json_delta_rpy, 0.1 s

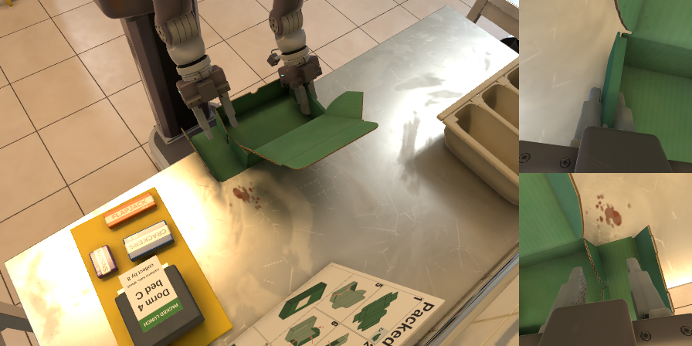R 423 -138 117, 57 1 -82, -14 -98 -11, 50. L 447 116 26, 61 -3 -79, -5 -100 0, 14. Base. Camera 839 -371 776, -36 31 -88, 60 80 4

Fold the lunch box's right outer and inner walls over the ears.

{"right": {"position": {"x": -12.7, "y": -22.7, "z": -6.0}, "rotation": {"roll": 2.5, "pitch": 0.4, "yaw": 1.8}}, "left": {"position": {"x": 0.1, "y": -0.5, "z": 0.0}, "grip": 0.10}}
